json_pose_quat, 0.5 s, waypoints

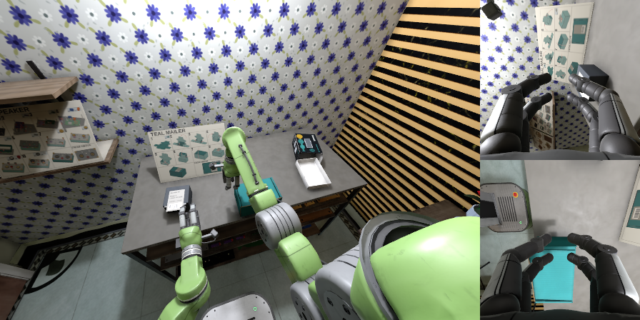R 554 -110 974, 0 12 -99, 100 0 0, 24, tips 18 -20 147, 18 20 147, -18 19 147, -18 -20 147. L 458 71 987, 99 0 -14, -14 0 -99, 26, tips 19 21 147, 18 -21 147, -18 -21 147, -18 21 146. Base. Camera 111 -35 1564, 69 -19 -70, -28 -96 -1
{"right": {"position": [0.554, -0.110, 0.974], "rotation": [0.041, -0.707, -0.704, -0.041], "gripper": 0.024, "thumb": [0.018, -0.020, 0.147], "index": [0.018, 0.020, 0.147], "middle": [-0.018, 0.019, 0.147], "ring": [-0.018, -0.020, 0.147]}, "left": {"position": [0.458, 0.071, 0.987], "rotation": [0.465, -0.534, 0.532, -0.464], "gripper": 0.026, "thumb": [0.019, 0.021, 0.147], "index": [0.018, -0.021, 0.147], "middle": [-0.018, -0.021, 0.147], "ring": [-0.018, 0.021, 0.146]}, "base": [0.000, 0.000, 0.000]}

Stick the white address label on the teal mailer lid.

{"right": {"position": [0.554, -0.102, 0.975], "rotation": [0.038, -0.707, -0.705, -0.038], "middle": [-0.018, 0.020, 0.147], "ring": [-0.018, -0.021, 0.147]}, "left": {"position": [0.458, 0.080, 0.986], "rotation": [0.462, -0.537, 0.533, -0.463], "ring": [-0.018, 0.021, 0.147]}, "base": [0.000, 0.074, 0.002]}
